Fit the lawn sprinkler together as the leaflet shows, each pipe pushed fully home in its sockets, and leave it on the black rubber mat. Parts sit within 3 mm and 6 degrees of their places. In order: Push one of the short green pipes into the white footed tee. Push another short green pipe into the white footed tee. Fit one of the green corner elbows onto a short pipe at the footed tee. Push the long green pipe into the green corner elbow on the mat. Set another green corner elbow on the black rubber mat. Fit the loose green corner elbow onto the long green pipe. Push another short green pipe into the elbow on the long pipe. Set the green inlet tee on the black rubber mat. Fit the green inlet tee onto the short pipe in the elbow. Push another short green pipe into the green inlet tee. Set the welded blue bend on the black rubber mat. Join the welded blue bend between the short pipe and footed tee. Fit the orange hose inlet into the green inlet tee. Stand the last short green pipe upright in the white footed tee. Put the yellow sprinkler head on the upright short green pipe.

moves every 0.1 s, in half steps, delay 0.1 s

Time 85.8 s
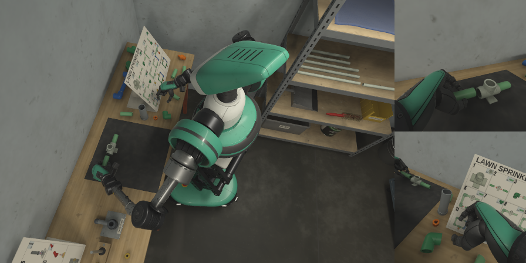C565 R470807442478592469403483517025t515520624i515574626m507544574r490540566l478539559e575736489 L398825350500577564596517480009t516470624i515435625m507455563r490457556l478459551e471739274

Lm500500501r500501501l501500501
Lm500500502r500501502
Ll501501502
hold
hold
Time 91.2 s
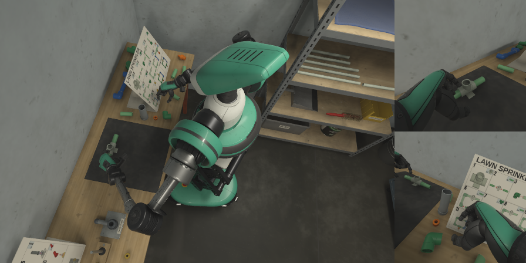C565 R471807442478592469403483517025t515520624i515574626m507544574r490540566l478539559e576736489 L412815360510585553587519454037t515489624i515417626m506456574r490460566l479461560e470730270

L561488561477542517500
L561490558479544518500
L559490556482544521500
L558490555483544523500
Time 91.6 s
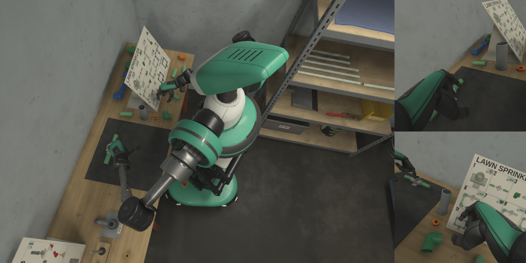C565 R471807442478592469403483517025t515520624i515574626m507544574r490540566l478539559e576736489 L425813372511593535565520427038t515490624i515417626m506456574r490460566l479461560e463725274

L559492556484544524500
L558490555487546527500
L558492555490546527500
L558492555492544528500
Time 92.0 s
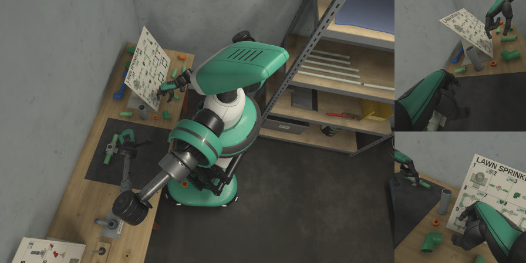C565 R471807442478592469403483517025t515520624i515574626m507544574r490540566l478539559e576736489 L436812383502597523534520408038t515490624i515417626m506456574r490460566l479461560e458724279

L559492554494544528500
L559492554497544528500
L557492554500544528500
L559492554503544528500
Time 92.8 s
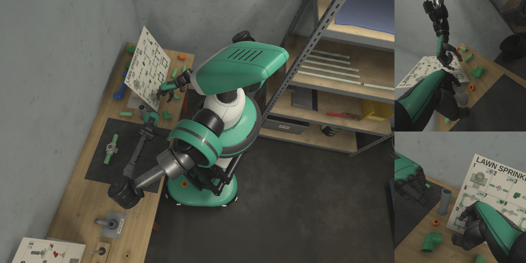C565 R471807442478592469403483517025t515520624i515574626m507544574r490540566l478539559e576736489 L461808406477593530464521409038t515490624i515417626m506456574r490460566l479461560e450732293

L565498556510532518500
L555506549509526514500
L545516542506518508500
L533524530504510504500
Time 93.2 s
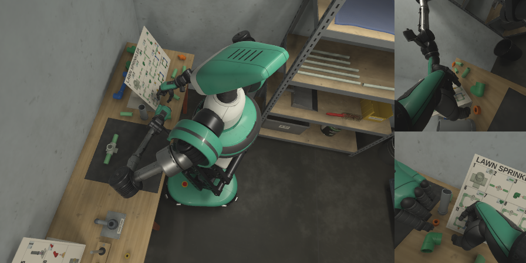C565 R471807442478592469403483517025t515520624i515574626m507544574r490540566l478539559e576736489 L473808418474587541443520421038t515490624i515417626m506456574r490460566l479461560e447738304

L517526514
L503520503
L499510499
hold
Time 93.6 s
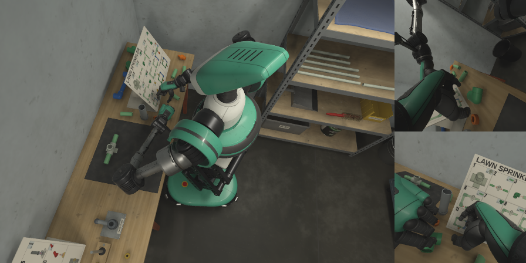C565 R471807442478592469403483517025t515520624i515574626m507544574r490540566l478539559e576736489 L476813421474586543440521422038t515490624i515417626m506456574r490460566l479461560e449743308

hold
hold
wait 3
L499518504
L499536510501502501500
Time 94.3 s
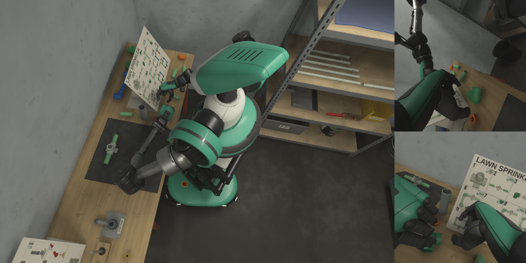C565 R471807442478592469403483517025t515520624i515574626m507544574r490540566l478539559e576736489 L476814421474586543440521422038t515490624i515417626m506456574r490460566l479461560e449743308

L497546514
L497546514
L497542511
L497532508t500497500i500502500
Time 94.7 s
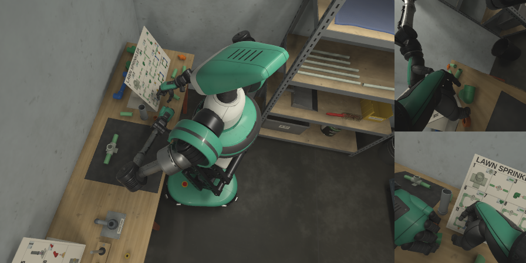C565 R471807442478592469403483517025t515520624i515574626m507544574r490540566l478539559e576736489 L476823424474586544440521423038t515490624i515417626m506456574r490460566l479461560e451748312

L497520506t500495500i500503500
L499510504t501491500i501507500m500500498r500499498l500500498
Lt500496500i500504500m499500500r500499500l500501500
Lt500497500i500505500m500500501r500500501l500500501
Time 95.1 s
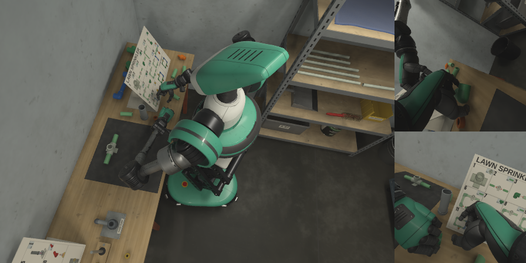C565 R471807442478592469403483517025t515520624i515574626m507544574r490540566l478539559e576736489 L475827425474586544440521423029t515483624i515422626m506456573r490460565l479461559e452751314

L501500499t500497500i500505500m500500501l500500501
Li500505500
L500500500t500496500i500501500
Li500505499m500500499r500500499
Lt501492498i501510498m500500497r500500497l500500498
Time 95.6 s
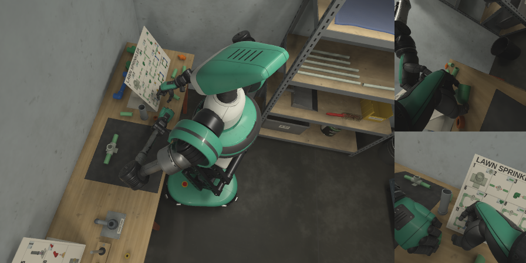C565 R471807442478592469403483517025t515520624i515574626m507544574r490540566l478539559e576736489 L475827425474586544440521423025t515481625i515425626m506456574r490460566l479461560e452751314

Lt501488497i501514497l501500497
Lm500500497r500500497
Lt500487498i501513498m500500497r500500497l501499497
Lm500500497r500500497
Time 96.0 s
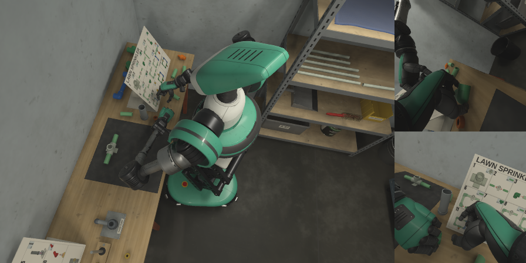C565 R471807442478592469403483517025t515520624i515574626m507544574r490540566l478539559e576736489 L475827425474586544440521423023t515480624i515427625m506456571r490460563l479461557e452751314

Lm500500497r500500497l500500498
L500498500m500500497r500500497l500500498
L500486500
L500470500m500500497r500499498l500499498
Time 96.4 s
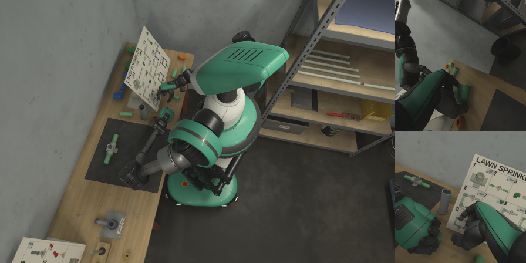C565 R471807442478592469403483517025t515520624i515574626m507544574r490540566l478539559e576736489 L475827425474586544440521423023t515480624i515427625m506456567r490460559l479460554e452751314

L500450500
L500436500
L501432499m500499498r499499499l500499499
L500440497
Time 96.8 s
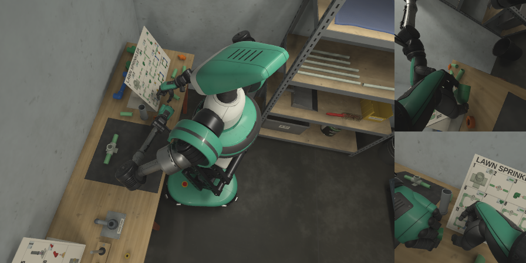C565 R471807442478592468403483517025t515520624i515574626m507544574r490540566l478539559e576736489 L475818425474586544440521423023t515480624i515427625m506456564r491459558l479459552e449746313

L500454500
L500470500r500499499l500499499
L500484500
hold
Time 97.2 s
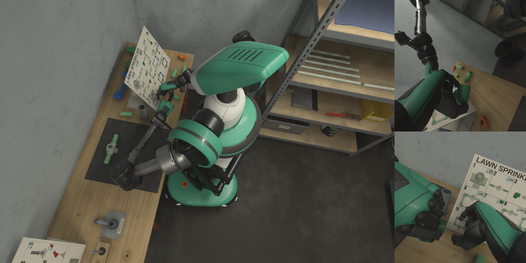C565 R471807442478592469403483517025t515520624i515574626m507544574r490540566l478539559e576736489 L475808425474586544440521423024t515480624i515427625m506455563r490458557l478458551e446741311

hold
hold
B499503500
B496511499
B491522498
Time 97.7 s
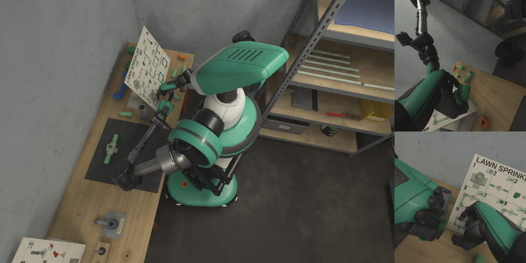C565 R471807442478592468403483517025t515520624i515574626m507544574r490540566l478539559e575736488 L475807425474586544440521423024t515480624i515427625m506455563r490458556l478458551e446740311

B487531498
B486537498
B486538498
B487533497
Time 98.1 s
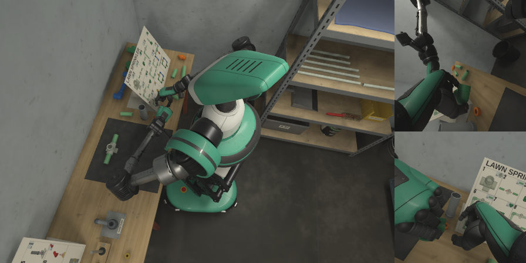C565 R469807430478592469403483518025t515520624i515574626m507544574r490540566l478539559e574736476 L473807413474586544439521423024t515480624i515427625m506455563r490458556l478458551e444740299

B490524498
B495513499
hold
hold
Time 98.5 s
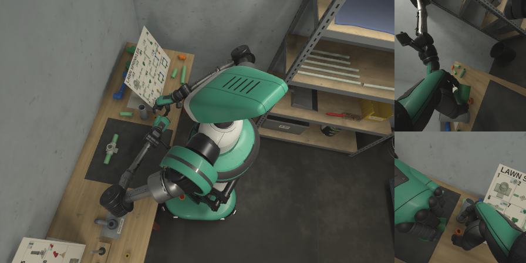C565 R467807418478593469403483518025t515520624i515574626m507544574r490540566l478539559e572736464 L471807401474586545439521424024t515480624i515427625m506455563r490458556l478458551e441740288

hold
hold
hold
hold
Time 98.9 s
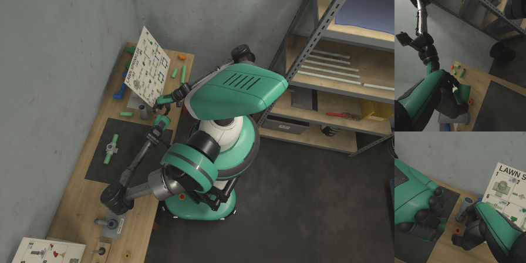C565 R467807419478592469403483518025t515520624i515574626m507544574r490540566l478539559e572736464 L471807402474586544439521424024t515480624i515427625m506455563r490458556l478458551e441740288

hold
hold
hold
hold
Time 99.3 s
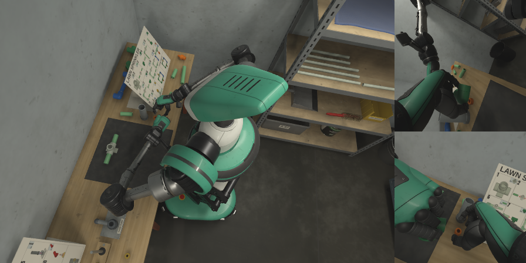C565 R467807419478592469403483518025t515520624i515574626m507544574r490540566l478539559e572736464 L471807402474586544439521424024t515480624i515427625m506455563r490458556l478458551e441740288

L501482499
L500462500
L500438500
L500418500500502500500
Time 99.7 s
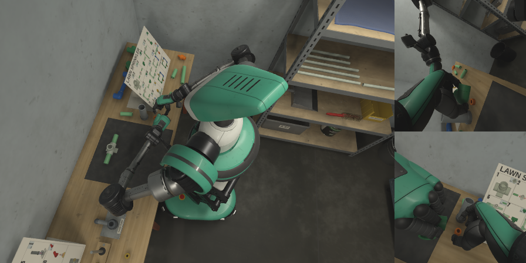C565 R467807419478592469403483518025t515520624i515574626m507544574r490540566l478539559e572736464 L471804402474586544439521424024t515480624i515427625m506455563r490458556l478458551e440739288

L501392501500504500500
L500374500500506500500
L500366500500506500500
L497366497500506500500
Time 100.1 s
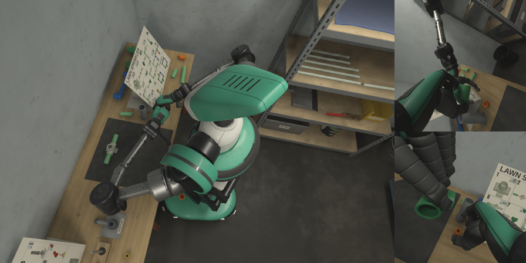C565 R467807419478592469403483518025t515520624i515574626m507544574r490540566l478539559e572736464 L471782402475586545437521425024t515480624i515427625m506455563r490458556l478458551e436726287

L484374485499508499500
R499498499t500497500i500503499 L466392469499508499500
R489490492t500495500i500504499 L440450447500508500500
R476480482t500496500i500504500 L420512427500508500500
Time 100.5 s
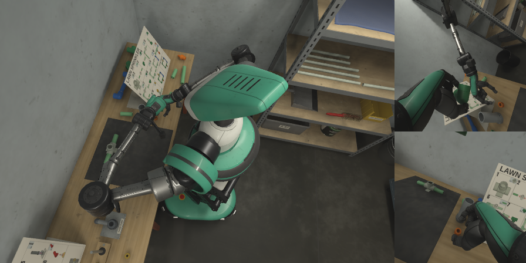C565 R467807419478592469403483518026t515519624i515575625m507544574r490540566l478539559e572736464 L468757398478586546433521428024t514480624i515427625m506455563r490458556l478458551e435707281

R459468471499504499500 L408556422500508500500
R446458461499508499500 L410576423499510499500
R432448453496516499500 L416582426499510499500
R419442446493522499500 L417580428500510500500
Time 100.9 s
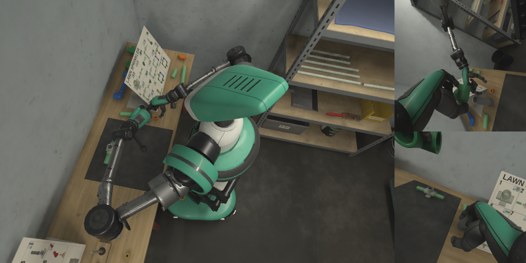C565 R459801413478592469404484521031t515515624i515579625m507544574r490540566l478539559e565739464 L451764383481586547429521433024t514480624i515427625m506455563r490458556l478458551e443710264

R413448440491526497500e402536469 L417578428499508501500
R410462437491528497500e395536456 L417578428499508501500
R407482435492528500500e396542441 L417578428500510500500
R407502435492528500500e403544425 L418578426500510500500e496514507
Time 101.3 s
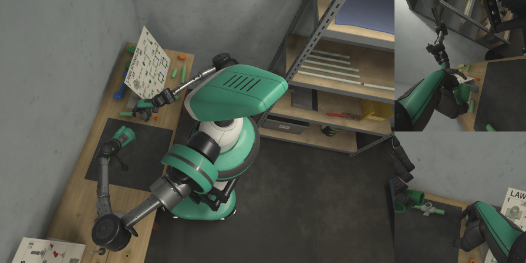C565 R441791401474591467409487539031t515515624i515579625m507544574r490540566l478539559e546746457 L434781368484586548425521437024t514480624i515427625m506455563r490458556l478458551e448715258

R409524436492530500500e410542415 L420578427499508501500
R413540437492528500500e420536408 L418578429499506501500
R421552443493524502500e434528407 L418580429499506501500
R430554451494520503500e445520413 L418578429499506501500e491554535
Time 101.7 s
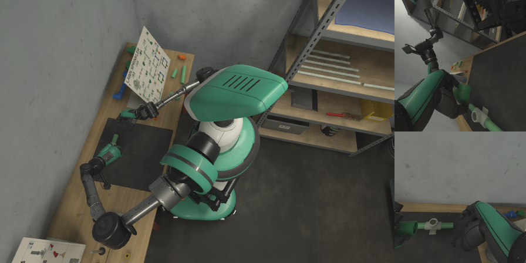C565 R422794387468589467418491557031t515515624i515579625m507544574r490540566l478539559e527755440 L417798353488586549421522442024t514480624i515427625m506455563r490458556l478458551e446719261

R444554460496514501500 L426576436499506501500e495570542
R461552471499508501500 L438580446499504501500e496576552
R479542485 L453572468e498568557
R493534496 L470566485e499560558
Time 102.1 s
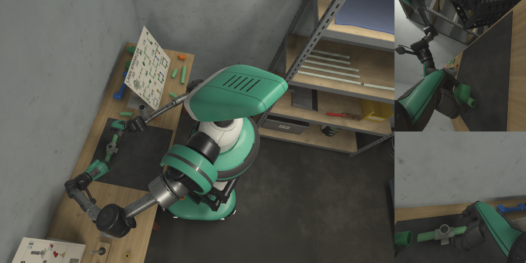C565 R409805378464587468425493566031t515515624i515579625m507544574r490540566l478539559e517757424 L401814340490586550419522446024t514480624i515427625m506455563r490458556l478458551e444732270

R500520503 L486548500496500501500e501544545
L497532509
L502518507499500501500
hold
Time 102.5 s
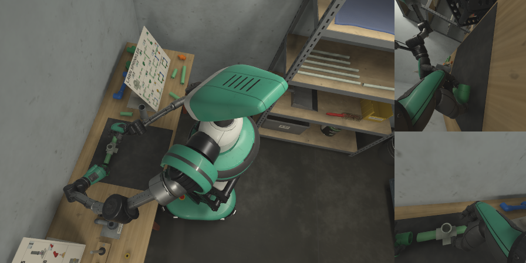C565 R408809378463587468425493566031t515515624i515579625m507544574r490540566l478539559e516758422 L398825338490586549418521446024t514480624i515427625m506455563r490458556l478458551e445742280

hold
hold
hold
hold
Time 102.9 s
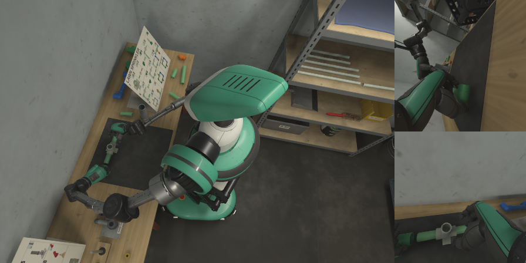C565 R408809378463587468425493566031t515515624i515579625m507544574r490540566l478539559e516758422 L397826339489586549418521446024t514480624i515427625m506455563r490458556l478458551e445742281

hold
R491514492 L496502501500504500500
R486528483497500500500 L494504503501506499500
R481534476e478492468
R479534479e471484469
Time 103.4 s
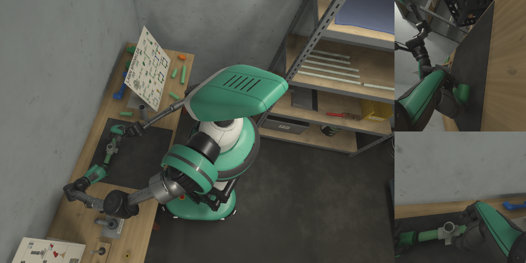C565 R406813376463587467425494566031t515515624i515579625m507544574r490540566l478539559e515758419 L397826339491586550417522448024t514480624i515427625m506455563r490458556l478458551e444743284

R480528480e471482469
R486522486t500503500i500497500e478488473
R491512492t500504500e486490483
R494506497t500508499i500493499m500499498r500501498l501500499e489492492 L501500501
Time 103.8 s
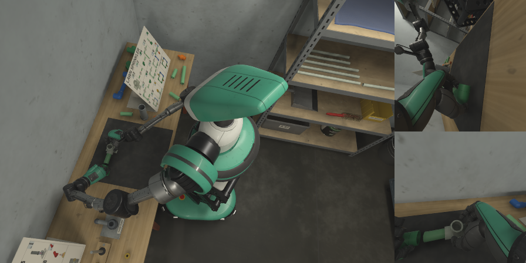C565 R402819372463587467425494566029t515517624i515577625m507544574r490540566l478539559e510755412 L397826339491586550417522448024t514480624i515427625m506455563r490458556l478458551e444743285

Rt500504500i500496500m500500501r500501500l501500500e493494496
Rt500503500i500496500r500500501
Rt500502501i500497501l500500501
R501500499t500503500i500496500
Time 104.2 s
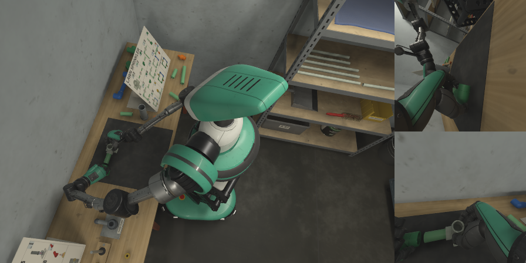C565 R402820372463587467425494566021t515522624i515572625m507544574r490540566l479539559e509754411 L397826339491586550417522448024t514480624i515427625m506455563r490458556l478458551e444743285

Rt500504500i500495500
Rt500504500i500499500
Rt500503499i500495499m500500499r500500499
Rt501508498i501490497m500500497r500500497l500500498
Rt501512497i502486496
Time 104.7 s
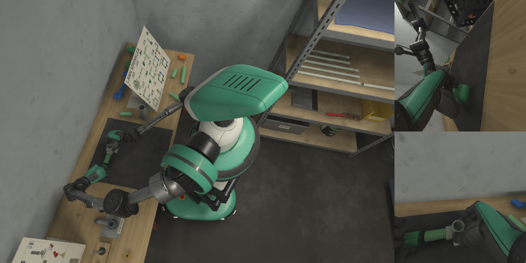C565 R402820371463587467425494566018t515524624i515570626m507544574r490540566l479539560e509754411 L397826339491586550417522448024t514480624i515427625m506455563r490458556l478458551e444743285

Rm500500497r500500497l501500497
Rm500500497r500500497
Rm500500497r500500497l501501498
Rm500500497r500500497l500500498
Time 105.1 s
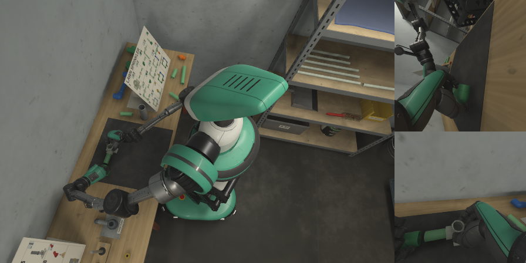C565 R402820371463587467425494566017t515525624i516568625m507544569r490540561l479540556e509754411 L397826339491586550417522448024t514480624i515427625m506455563r490458556l478458551e444743285

hold
Rm500500497r500501497l500500498
R500496500
R500494500m500500497r500501498l500501498
R500494500501500501500
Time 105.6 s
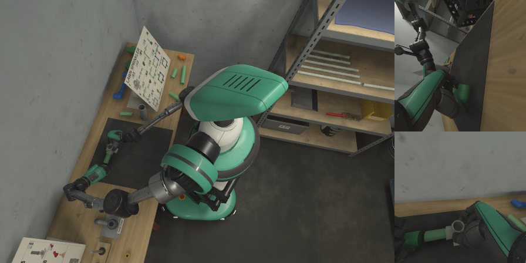C565 R402819371463587467425494566017t515524624i516568625m507544566r490541558l479540553e509754411 L397826339491586550417522448024t514480624i515427625m506455563r490458556l478458551e444743285

R500496500m500501498r499501498l500501498
hold
hold
R500498500t501513497m500500499r500502500l500501500
hold
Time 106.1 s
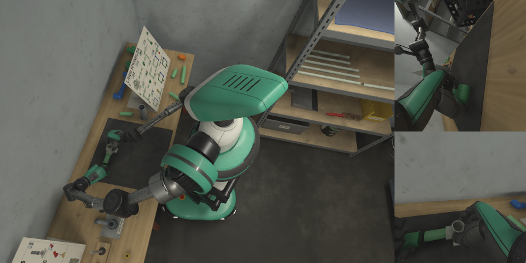C565 R402819372463587467425493566017t515525624i516568625m507545563r490543556l478542551e509754411 L397826339491586550417522448024t514480624i515427625m506455563r490458556l478458551e444743285

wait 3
R500496500 L496500507499504499500
L493498513499506499500
L496498516
R501498501 L499498510
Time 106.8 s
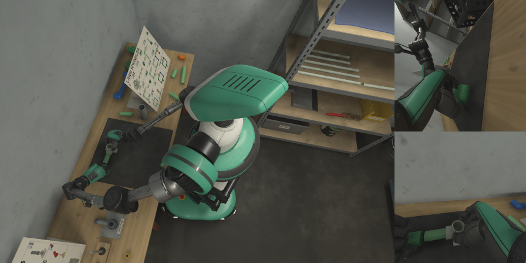C565 R401818371463587467425493566017t515525624i516568625m507545562r490543556l478542551e509754412 L396826340493586550416522450024t514480624i515427625m506455563r490458556l478458551e443744289

L502498507
L503498506
L503498508
L503500508
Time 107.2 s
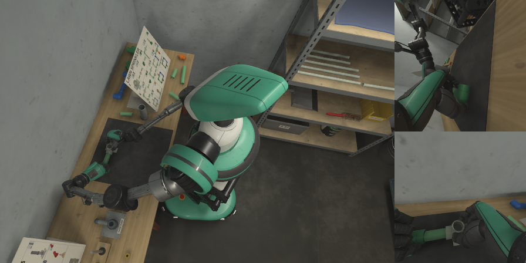C565 R402818371463587467425493566017t515525624i516568625m507545562r490543556l478542551e509754412 L396826342493586550416522451024t514480624i515427625m506455563r490458556l478458551e443744290

hold
hold
L501498501
hold
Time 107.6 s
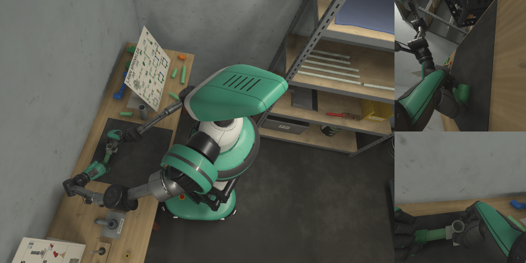C565 R402818372463587467425493566017t515525624i516568625m507545562r490543556l478542551e509754412 L396826344493587550416522450024t514480624i515427625m506455563r490458556l478458551e443744290

hold
hold
hold
R500504500 L503500506
R500510500 L503502511503500500500
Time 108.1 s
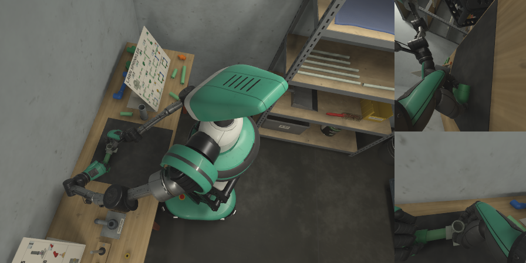C565 R401818372463587467425493566017t515525624i516568625m507545562r490543556l478542551e509754412 L396826344493587550416522450024t514480624i515427625m506455563r490458556l478458551e443744290

L504500513
R501502501t502513497i501489498 L503500511
hold
hold
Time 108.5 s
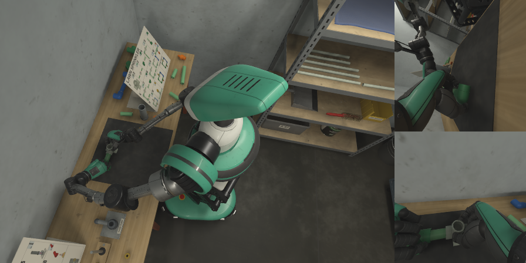C565 R402820372463587467425493566017t516525624i515569625m507545562r490543556l478542551e509754411 L397827346493586551416522451024t514480624i515427625m506455563r490458556l478458551e443744291

hold
hold
hold
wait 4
Rt500506499i501494499 Lt501494499i501507499
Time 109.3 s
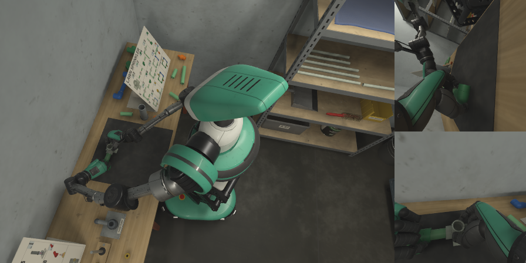C565 R402820372463587467425493566017t516525624i515569625m507545562r490543556l478542551e509754411 L397826346493586551416522451024t514480624i515427625m506455563r490458556l478458551e443744291

Rt499500500i500499500 Lt500501500i500501500
Rt500499500i500501500 Li500499500
R500500500t500499500i500502500 Lt500501500i500498500
Rt500498500i500502500 Lt500501500i500498500
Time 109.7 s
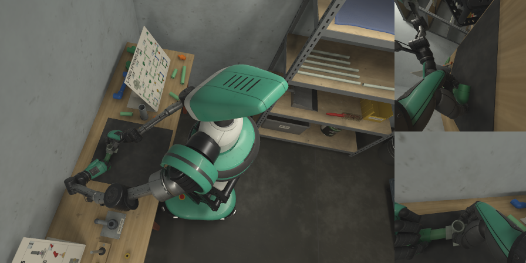C565 R402820372463587467425493566020t516523624i515570626m507545562r490543556l478542551e509754411 L397826346493586551416522451026t514482624i515426626m506455563r490458556l478458551e443744291

Rt500497500i500503500 Lt500502500i500497500
Rt500495500i500505500m500499504r500498503l501498502 Lt500505500i500495500m500501504r500500503l501502502
Rm500499506r500499503l500499503 Lt500504500m500502507r500501504l500501502
Rm500500506r500498506l501498505 Li500498500m500502507r500503504l500501504
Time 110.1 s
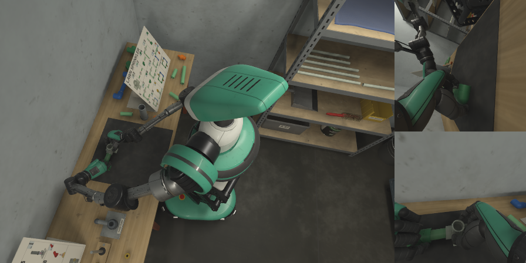C565 R401820372463587467425493566025t515519624i515575626m507544565r490542558l478541553e509754411 L397826346493586551416522451031t514485624i515421626m506456565r490458558l478459552e443744291

Rm499500506r500499504l500499503 Lm500500506r500501505l500501503
R504492504t500497500i500502500m499500505r500500503 L500490497t500503500i500498500m500499504r500500504l501502504
R511482511m500499504r500500502l500500502 L500474492m500499503r500499503
R523468522r500500502 L501458490496496499500i500498500r500500502l501501503
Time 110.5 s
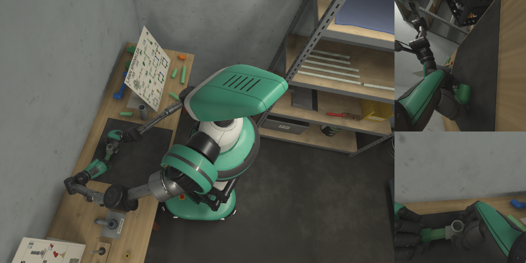C565 R402819372463587467425493566029t515517624i515577626m506544572r490541563l478540556e509754412 L397825346493586551416522451035t514488624i515419626m506457573r490459563l479461557e443744290

R537454531501496499500m500500501r500500502 L510446496491486494500t501500500m500500501r500500502
R551442542503490500500r500500502l501500502e535490593 L521442507486472492500t501500500
R563432550506484500500e544480607 L537444522480460486500r500500501l500500501
R574428556507480498500r500499501e554472608 L547452535479454482500
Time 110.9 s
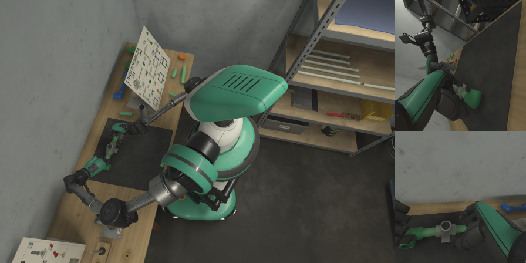C565 R411809379464587468423491563030t515516624i515578626m506543574r490541565l479539559e515754426 L400815345490590542425521437036t515489624i515418626m506457574r490459566l479461559e444737276

R580430556507478498500e561464604 L550460540479450479500
R581436557507476498500e568456597 L547468540480448475500
R583448558507474498500e575454590 L544476540483446472500
R587464560508472500500e584452580 L541480538485446469500
